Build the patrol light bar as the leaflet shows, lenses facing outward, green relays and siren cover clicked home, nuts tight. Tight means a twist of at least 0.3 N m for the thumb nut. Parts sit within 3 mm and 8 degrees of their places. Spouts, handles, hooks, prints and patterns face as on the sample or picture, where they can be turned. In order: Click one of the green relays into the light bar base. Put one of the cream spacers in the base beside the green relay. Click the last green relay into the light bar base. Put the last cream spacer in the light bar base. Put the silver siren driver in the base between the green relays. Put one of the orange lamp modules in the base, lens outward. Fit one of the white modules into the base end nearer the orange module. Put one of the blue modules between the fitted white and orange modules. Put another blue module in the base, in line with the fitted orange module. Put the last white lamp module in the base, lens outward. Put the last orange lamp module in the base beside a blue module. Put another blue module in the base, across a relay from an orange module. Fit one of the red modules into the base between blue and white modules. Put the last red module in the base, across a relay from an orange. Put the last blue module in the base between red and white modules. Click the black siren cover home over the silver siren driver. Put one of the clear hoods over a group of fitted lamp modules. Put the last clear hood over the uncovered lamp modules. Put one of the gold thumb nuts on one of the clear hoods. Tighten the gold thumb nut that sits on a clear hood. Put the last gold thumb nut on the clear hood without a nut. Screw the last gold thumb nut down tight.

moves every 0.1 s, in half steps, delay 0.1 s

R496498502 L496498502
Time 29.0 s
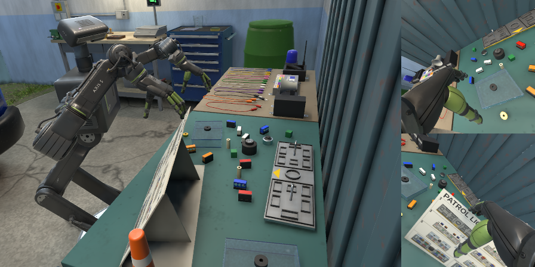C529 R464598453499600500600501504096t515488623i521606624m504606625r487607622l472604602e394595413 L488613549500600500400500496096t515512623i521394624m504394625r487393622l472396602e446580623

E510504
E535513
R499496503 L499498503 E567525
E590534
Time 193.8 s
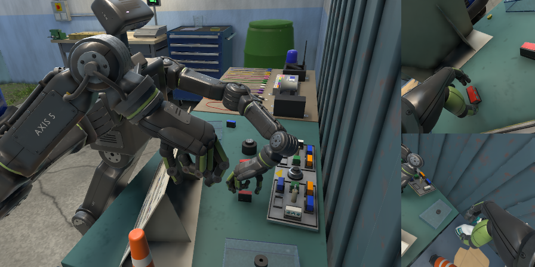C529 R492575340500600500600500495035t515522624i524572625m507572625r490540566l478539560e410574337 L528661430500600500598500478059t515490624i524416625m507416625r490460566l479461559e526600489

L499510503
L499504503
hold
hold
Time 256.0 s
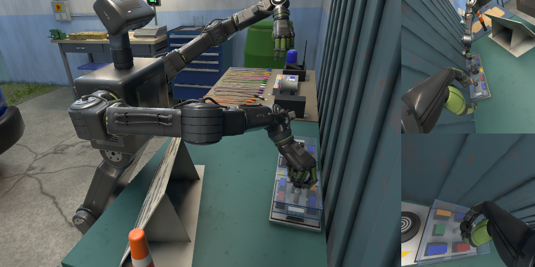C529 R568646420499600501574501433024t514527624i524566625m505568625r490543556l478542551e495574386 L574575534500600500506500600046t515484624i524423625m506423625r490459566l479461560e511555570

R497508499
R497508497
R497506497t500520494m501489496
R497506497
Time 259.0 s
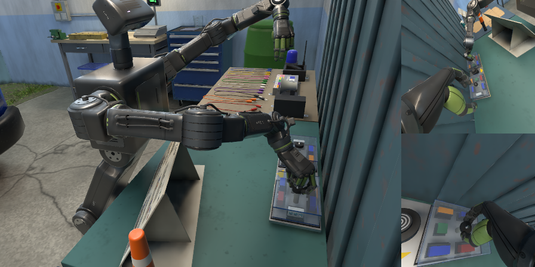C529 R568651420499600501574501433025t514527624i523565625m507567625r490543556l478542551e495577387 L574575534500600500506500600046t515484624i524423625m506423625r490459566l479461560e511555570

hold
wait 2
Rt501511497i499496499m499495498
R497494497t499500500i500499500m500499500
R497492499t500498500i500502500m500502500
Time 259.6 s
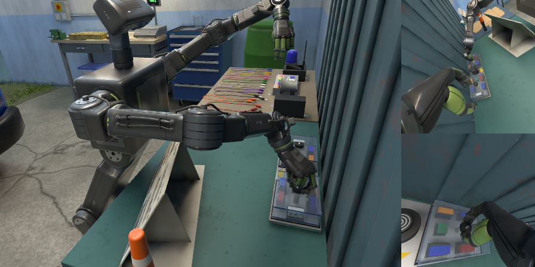C529 R568651420499600501574501433026t514526624i523566626m506568625r490543556l478542551e495577387 L574575534500600500506500600046t515484624i524423625m506423625r490459566l479461560e511555570

R497486499t500496500i500504500m501504500
R496476499t500491500i500511500m500510500r500499502l500499501
R496468499t501492500i500510500m500508500r500500504l501497503
R497470499t501495500r500499504l501498505
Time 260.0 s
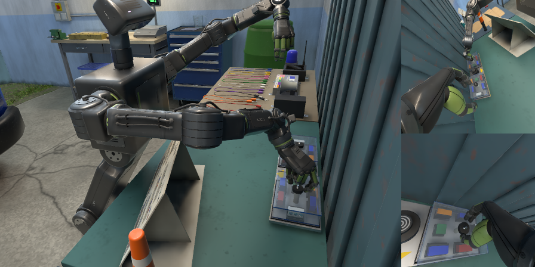C529 R568646420499600501574501433043t514518624i524575626m507576625r490542558l478540552e495575386 L574575534500600500506500600046t515484624i524423625m506423625r490459566l479461560e511555570

R497476499i500502500r500497504
Rr500497504l500500502
Rr500499505l500500502
R497498499m499500500
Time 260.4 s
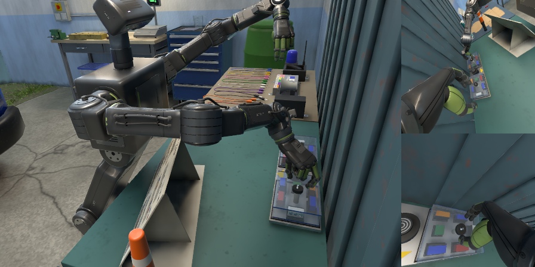C529 R568643420499600501574501433046t515516624i524577626m507577625r490540564l478539556e495574386 L574575534500600500506500600046t515484624i524423625m506423625r490459566l479461560e511555570

Rr500500502l500500502
R495494497r500500501 L493498498t500499500
R492480494500498500500l501500502 L479508501500502500500t501494500i500502500m500502500r500500499l500500499
R488462489500496500500 L463522504500504500500t500499500i500499500m500500501r500501500l500501500
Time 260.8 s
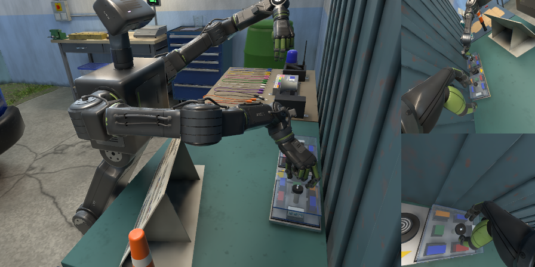C529 R568642420499600501574502433046t515516624i524577626m506577625r490540566l478539558e494573385 L572576534500600500506500600044t515483624i524424625m506423625r490459566l479461559e510556571

R481438481500492500500 L443536506500508500500t501493499i500503500m500503499r500500499l500500499
R475420475500488500500e473450463 L425548508500512500500t500501500i500500501m500501500r500500501l500500501
R472410471500486500500e468446460 L415556509499512498500
R469408468500486500500e464452459 L413560510500512500500i500499500
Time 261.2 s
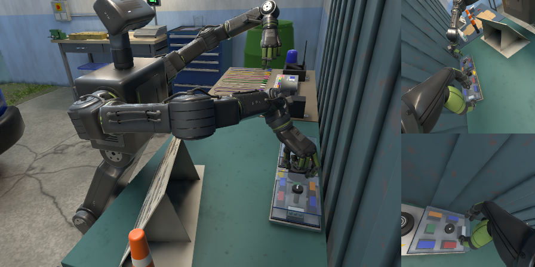C529 R563626415499600501580501439046t515516624i524577626m506577625r490540566l479539559e488563377 L558586536500600500514500599040t515480624i524424626m506425625r490460566l479461560e499565584

R463410464500486500500e458456457 L413560510500512500500m500499500
R459416459501486502500e450462451 L415560509500512500500t500501500
R454420450501486502500e445468449 L415560509500514500500
R448428445500486500500e438474445 L415562509501514502500
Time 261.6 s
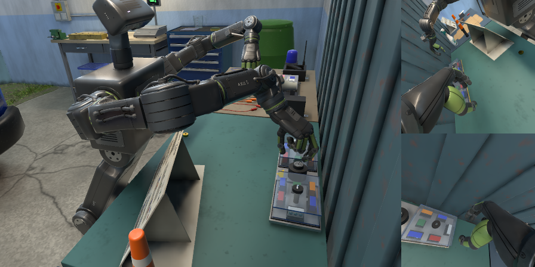C529 R555607406498600501586502448046t515516624i524577626m506577625r490540566l479539559e477554365 L539600538501600500524500597042t515482624i524424625m506424625r490460567l479461560e486577593

R443438441500484500500e431482443 L413560510501512502500
R437446436500484500500e426492442 L413560510500512500500
R433456431500486500500e422500443 L413560510500512500500
R433464429500486500500e420506448 L413558510499512503500
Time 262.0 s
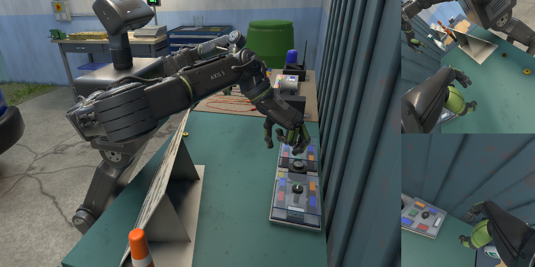C529 R542595392499600500591501459046t515516624i524577626m506577625r490540566l479539559e460552352 L520614541501600500533499594043t515482624i524424625m506424625r490460567l479461560e470589597

R433470429501486502500e417514452 L415560509501514502500
R432470428500486500500e414520457 L415562509500514500500
R430472428500486500500e414522463 L415560511500512500500
R430472428500486500500 L415560511501512502500
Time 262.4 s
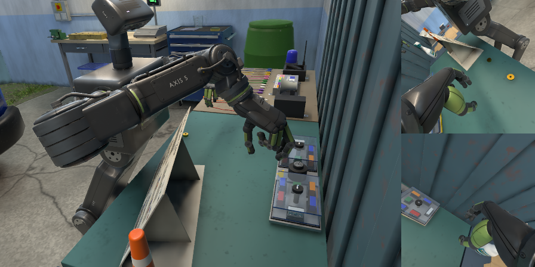C529 R527589377499600500595501469046t515516624i524577626m506577625r490540566l479539559e441556342 L501628543501600500542500591043t515482624i524424625m506424625r490460567l479461560e451599597

R430472428500486500500 L415560509501512502500e407510486
R430472428501486502500 L417562510500512500500e403484486
R430472428501486502500 L419564510500512500500e411462485
R432472428500486500500 L423566510500512500500e418460483
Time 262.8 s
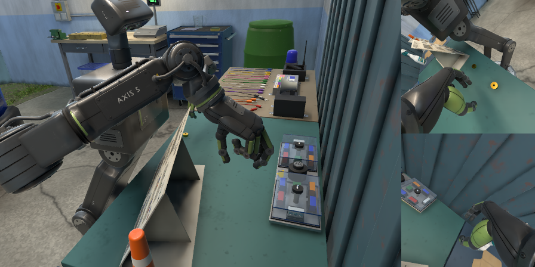C529 R511583361499600501598501479046t515516624i524577626m506577625r490540566l479539559e423563338 L483643546500600500550500586043t515482624i524424625m506424625r490460567l479461560e430597593

R435472429498484501500 L437562508500510500500e445456486
R435472431498484501500 L454558507500508500500e471452495
R445476440501488502500 L472546505e494456502
R454480450501490502500 L489532504e508468506
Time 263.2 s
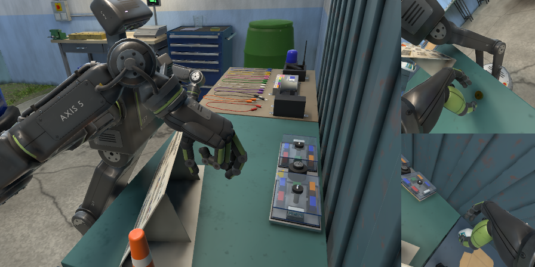C529 R497577346500600501599500490046t515516624i524577626m506577625r490540566l479539559e411569337 L471656547500600500556500583043t515482624i524424625m506424625r490460567l479461560e423587592

R467486463498492501500 L499518503e513478506
R480490477498496501500 Le505494503
R491494490
hold
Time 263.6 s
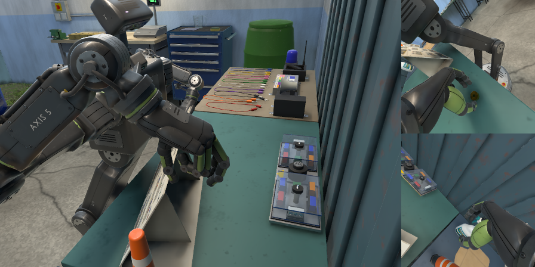C529 R491575340500600500600500494046t515516624i524577626m506577625r490540566l479539559e408571338 L471658547500600500555500583043t515482624i524424625m506424625r490460567l479461560e424585592

hold
hold
R502500499500498500500
R502500499
L503498501
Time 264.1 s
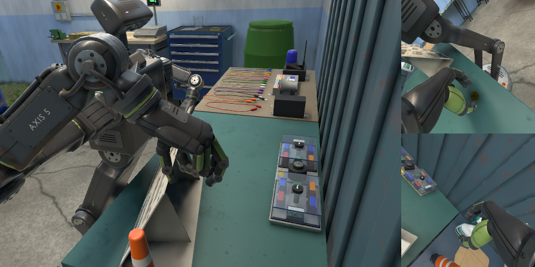C529 R491575340500600500600500495046t515516624i524577626m506577625r490540566l479539559e408571338 L471658547500600500555500583043t515482624i524424625m506424625r490460567l479461560e424585592

L505500503
hold
hold
hold
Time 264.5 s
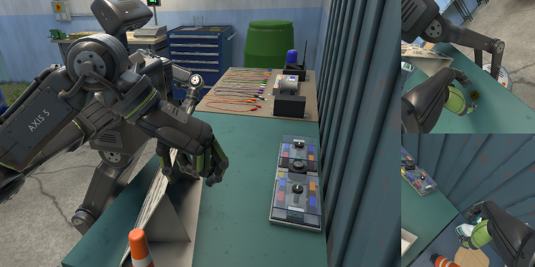C529 R492575340500600500600500495046t515516624i524577626m506577625r490540566l479539559e408571338 L471658548500600500555500583043t515482624i524424625m506424625r490460567l479461560e424585593

L501506497500502500500
L501514497
L503522497
L503526495
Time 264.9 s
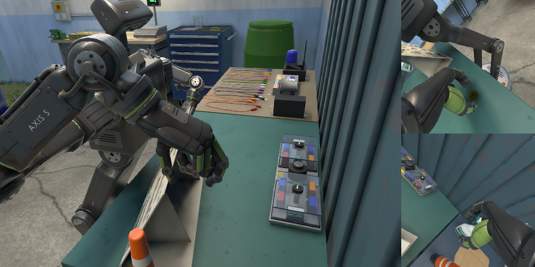C529 R491575340500600500600500495046t515516624i524577626m506577625r490540566l479539559e408571338 L472661547500600500556500583043t515482624i524424625m506424625r490460567l479461560e426585593

L501524497
L500520500
L500516500
L500510500
